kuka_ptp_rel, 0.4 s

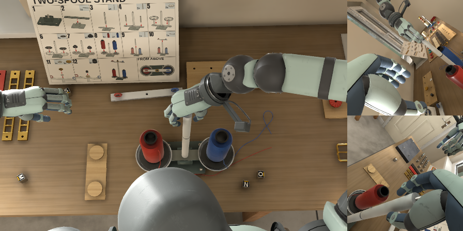R joints 128 30 60 120 25 -23 -81, 372 1 1109, 0 0 -100, -7 100 0, 28, tips 13 19 104, 20 59 105, 5 59 105, -8 35 50. L joints 63 91 128 112 51 -52 -122, 383 282 1136, 9 -41 -91, -18 89 -42, 45, tips 13 -11 105, 18 -68 106, 3 -68 106, -10 -69 102. Torso joints 823. Base. Camera 77 30 1935, 35 0 -94, -3 -100 -1

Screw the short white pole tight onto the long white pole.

R: PTP_REL {A1 -0.31, A2 -13.35, A3 -5.30, A4 -16.85, A5 -2.30, A6 -30.86, A7 -35.34}
R: GRIP(28.5)
R: SET_thumb({thumb_x -0.8, thumb_y 1.1, thumb_z 0.2})
R: SET_ring({ring_x 0.0, ring_y -1.3, ring_z 4.3})
L: PTP_REL {A1 -0.06, A2 0.11, A3 -0.07, A4 0.21, A5 -0.26, A6 0.08, A7 0.12}
L: GRIP(45.4)
